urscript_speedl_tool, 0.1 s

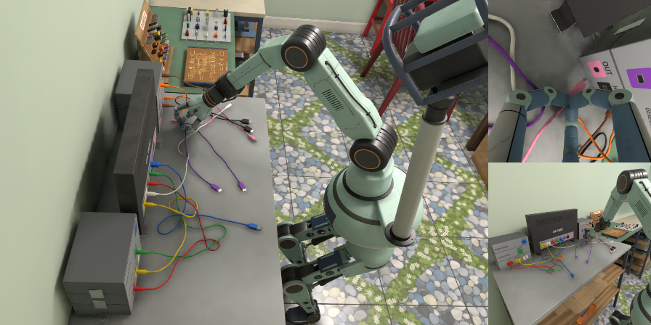R -136 1094 1202, -67 74 -2, -39 -33 86, 1, tips 0 -8 133, 7 3 129, -6 7 134. Base. Camera 1123, 7 73 68, 100 -9 0

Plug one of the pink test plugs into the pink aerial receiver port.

speedl(in_tool([0.042, 0.028, 0.049, 0.00, 0.00, 0.00]), a=5)
rq_move(255)
set_thumb([0.000, -0.019, 0.020])
set_index([0.029, 0.018, 0.021])
set_middle([-0.029, 0.019, 0.031])
set_base([0.000, 0.000, 0.00])
